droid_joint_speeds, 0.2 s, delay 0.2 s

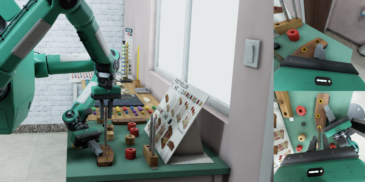R joints 141 4 -137 113 -41 46 137, 464 -19 149, 0 0 -100, -95 -31 0, 21. L joints 97 9 -131 127 -11 -62 -62, 443 -115 32, 57 -72 -39, -79 -62 -1, 0. Torso joints 499. Camera 499 -1319 523, 6 98 -20, 100 -6 3

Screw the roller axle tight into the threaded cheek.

[-0.27, 0.24, 0.32, 0.02, -0.50, 0.28, -1.49, 0.77, 0.00, 0.00, 0.00, 0.00, 0.00, 0.00, 0.00, 1.00, 0.000]
